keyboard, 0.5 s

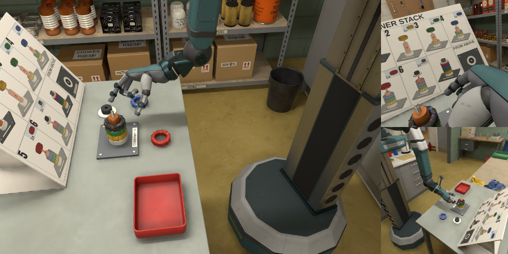R -173 512 618, -46 57 -68, -83 0 56, 53, tips 15 0 125, 15 93 125, 6 44 74. Camera 614, 0 69 72, 100 0 0

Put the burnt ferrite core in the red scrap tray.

> a7 f9 s11 x6 thumb 0 4 0 index 0 -5 0
